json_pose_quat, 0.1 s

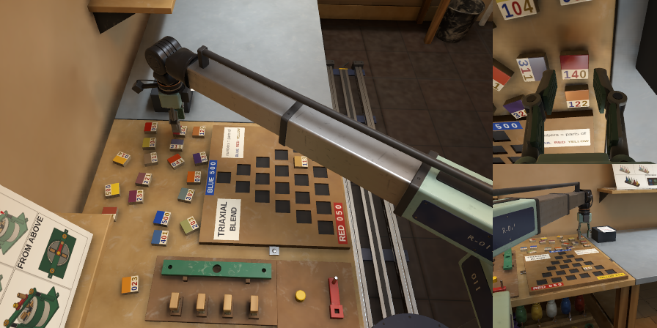R 815 -538 51, 0 0 -100, -6 -100 0, 42. Base. Camera 595 210 842, 2 -60 -80, -100 -4 0
{"arm": {"position": [0.815, -0.538, 0.051], "rotation": [0.001, -1.000, 0.029, 0.002], "gripper": 0.042}, "base": [0.000, 0.000, 0.000]}

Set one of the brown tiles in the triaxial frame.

{"arm": {"position": [0.815, -0.538, 0.041], "rotation": [0.001, -1.000, 0.029, 0.001]}}
